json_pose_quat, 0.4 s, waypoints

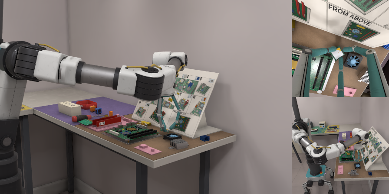R 615 -294 32, 7 -5 -100, -24 -97 3, 27, tips 0 -20 199, 14 8 197, -19 13 199. Base. Camera -540 -1381 510, 67 71 -21, 73 -69 0
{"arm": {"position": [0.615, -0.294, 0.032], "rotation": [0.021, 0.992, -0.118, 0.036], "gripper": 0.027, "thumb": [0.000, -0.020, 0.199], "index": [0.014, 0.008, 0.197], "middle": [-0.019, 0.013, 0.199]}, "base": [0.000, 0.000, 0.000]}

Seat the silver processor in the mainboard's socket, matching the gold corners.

{"arm": {"position": [0.533, -0.340, 0.044], "rotation": [0.006, 0.999, -0.053, 0.011], "gripper": 0.012, "thumb": [0.000, -0.017, 0.198], "middle": [-0.015, 0.008, 0.198]}}
